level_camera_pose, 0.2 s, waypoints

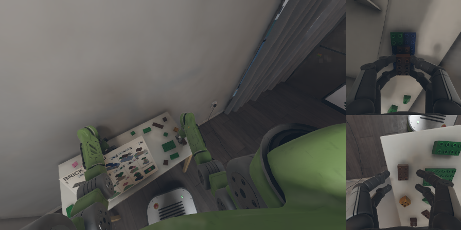R 85 841 399, 0 100 0, -89 0 -45, 57, tips 19 -36 147, 18 36 147, -18 36 147, -18 -36 147. L -444 835 300, 0 100 -1, -77 0 64, 25, tips 18 19 146, 18 -21 146, -18 -20 146, -18 20 146. Base. Camera 907, 0 81 59, 100 0 0
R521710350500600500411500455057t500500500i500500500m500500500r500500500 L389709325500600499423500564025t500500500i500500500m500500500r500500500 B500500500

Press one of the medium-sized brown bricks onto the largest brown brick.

L389710325500600499423500564010t500471485i500540477m500541477r500461478
